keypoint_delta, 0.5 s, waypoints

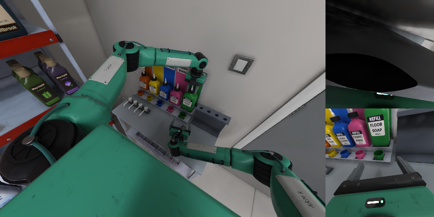R 126 650 418, 29 29 91, 95 0 -31, 100. L 196 507 587, 1 100 2, 87 1 -49, 44. Base. Camera 732, 0 76 65, 100 0 0

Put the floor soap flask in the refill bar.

R500500500 L501537500496501505506501499 B500500500
